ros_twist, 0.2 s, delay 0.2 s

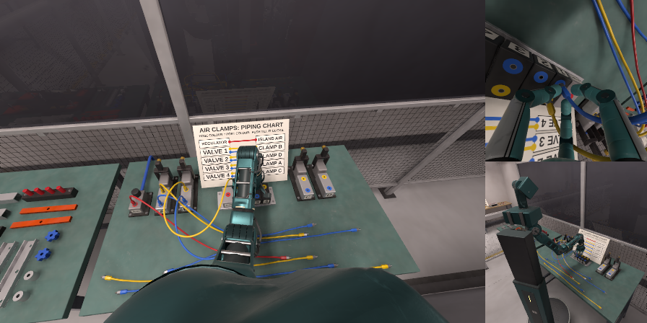R 440 -257 88, 15 40 -90, 32 85 43, 19, tips 0 -18 153, 16 9 153, -15 9 152. Base. Head -34 51. Camera 93 -43 809, 52 -35 -78, -56 -83 0

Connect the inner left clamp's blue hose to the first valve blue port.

twist: {linear: {x: -0.001, y: 0.003, z: 0.000}, angular: {x: 0.00, y: 0.00, z: 0.00}}
gripper: {position: 0.008}
thumb: {thumb_x: 0.000, thumb_y: -0.014, thumb_z: -0.003}
index: {index_x: 0.001, index_y: 0.001, index_z: -0.001}
middle: {middle_x: 0.008, middle_y: -0.005, middle_z: 0.003}
cmd_vel: {linear: {x: 0.000, y: 0.000}, angular: {z: 0.00}}
head: {pan: 0.00, tilt: 0.00}
